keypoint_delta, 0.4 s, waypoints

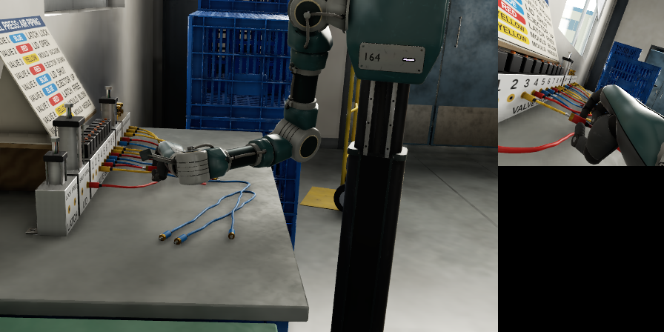R -220 434 1393, -47 72 52, -9 -62 78, 0, tips 18 36 105, 19 57 108, 7 45 63, -10 43 56, -22 41 51. Base. Camera 492, 1 28 96, 100 -5 0

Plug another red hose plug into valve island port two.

R414515496507495513509500505t503525482i506475480m500500500r500500500l501500500 B500500500
